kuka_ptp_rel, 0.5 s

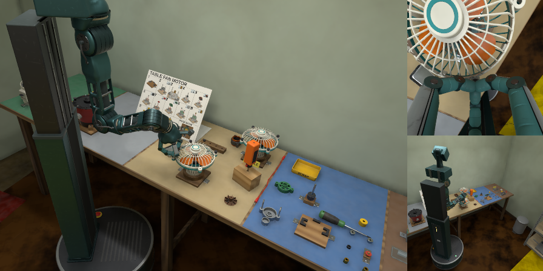R joints 35 -5 124 47 -101 111, 366 -86 932, 16 2 -99, -65 -75 -12, 0, tips 0 -7 135, 6 4 136, -6 4 135. Torso joints 763. Base. Camera 325 -1122 1747, 13 82 -56, 99 -11 7

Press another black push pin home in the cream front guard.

PTP_REL {A1 -0.05, A2 0.07, A3 -0.30, A4 -0.05, A5 0.16, A6 -0.11}
SET_thumb({thumb_x 0.0, thumb_y -2.1, thumb_z 0.5})
SET_index({index_x 1.3, index_y 1.4, index_z 1.0})
SET_middle({middle_x -1.3, middle_y 0.4, middle_z 0.9})
